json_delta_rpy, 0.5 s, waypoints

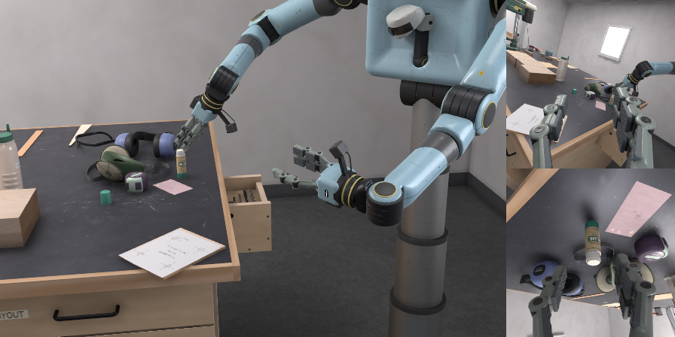R 307 -607 115, 11 -55 -83, 98 19 0, 62. L 570 -60 234, -1 -99 14, -96 5 27, 59. Camera 1586 677 685, -73 -59 -34, -62 78 -2

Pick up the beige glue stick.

{"right": {"position": {"x": 0.3, "y": -0.1, "z": -6.9}, "rotation": {"roll": -0.1, "pitch": 0.0, "yaw": 0.0}}, "left": {"position": {"x": 0.3, "y": -0.3, "z": -7.2}, "rotation": {"roll": 0.1, "pitch": 0.0, "yaw": 0.0}}}
